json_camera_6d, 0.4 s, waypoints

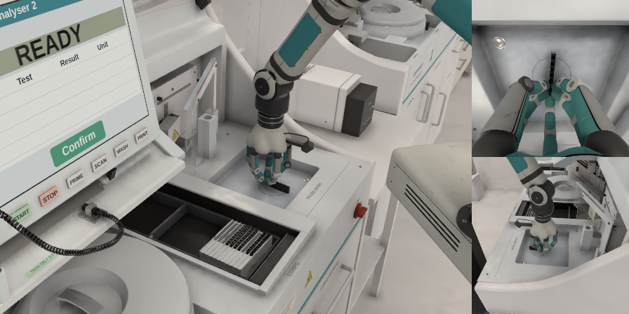R 73 50 1397, -4 85 52, -99 2 -11, 7, tips 0 -15 146, 14 -3 146, 6 6 147, -8 10 146, -9 -4 146. Camera 792, 4 -85 -52
{"arm": {"position": [0.073, 0.050, 1.397], "rotation": [0.109, 0.519, -0.848, -0.993, 0.022, -0.114], "gripper": 0.007, "thumb": [0.000, -0.015, 0.146], "index": [0.014, -0.003, 0.146], "middle": [0.006, 0.006, 0.147], "ring": [-0.008, 0.010, 0.146], "little": [-0.009, -0.004, 0.146]}}

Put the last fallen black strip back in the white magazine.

{"arm": {"position": [0.074, 0.032, 1.385], "rotation": [0.118, 0.519, -0.847, -0.992, 0.028, -0.121], "gripper": 0.000, "thumb": [0.000, -0.009, 0.143], "index": [0.007, -0.002, 0.142], "middle": [-0.002, -0.002, 0.141], "ring": [-0.002, 0.004, 0.142], "little": [-0.002, 0.002, 0.141]}}
